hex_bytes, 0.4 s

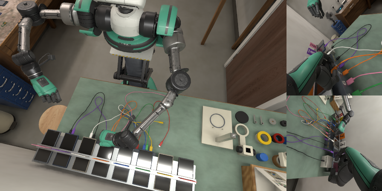R -456 673 288, -22 92 -31, 80 -1 -60, 15, tips 17 26 106, 18 68 108, 6 43 74, -10 40 66, -22 39 60. L -184 791 112, -15 99 -8, 95 12 -28, 0, tips 19 -35 106, 19 -57 107, 7 -45 63, -10 -43 56, -22 -42 51. Base. Camera 909, 0 91 42, 100 0 0

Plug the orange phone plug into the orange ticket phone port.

800800800800800800D8C8008008008008008008008008008008008008008008007E87FA80584D734836FFF800800800800800800800800800800800800800800800800800800
